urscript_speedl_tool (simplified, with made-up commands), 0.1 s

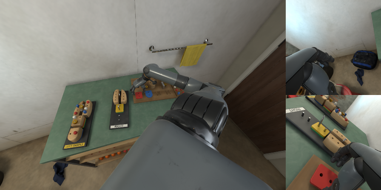R -34 571 507, 0 100 0, -99 0 -16, 63, tips 17 7 124, 27 86 125, 6 86 124, -13 40 66. L -559 274 -204, 0 100 0, 79 0 -61, 96, tips 17 13 122, 29 -106 123, 6 -107 125, -18 -107 121. Base. Head -52 50. Camera 630, 0 77 64, 100 0 0

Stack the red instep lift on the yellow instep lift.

right: speedl(in_tool([0.001, -0.001, 0.086, 0.00, 0.00, 0.00]), a=5)
right: rq_move(87)
right: set_thumb([0.000, 0.000, 0.000])
right: set_index([0.000, 0.000, 0.000])
right: set_middle([0.000, 0.000, 0.000])
right: set_ring([0.000, 0.000, 0.000])
left: speedl(in_tool([0.000, 0.000, 0.000, 0.00, 0.00, 0.00]), a=5)
left: rq_move(0)
left: set_thumb([0.000, 0.000, 0.000])
left: set_index([0.000, 0.000, 0.000])
left: set_middle([0.000, 0.000, 0.000])
left: set_ring([0.000, 0.000, 0.000])
set_base([0.000, 0.000, 0.00])
set_head([0.00, 0.00])
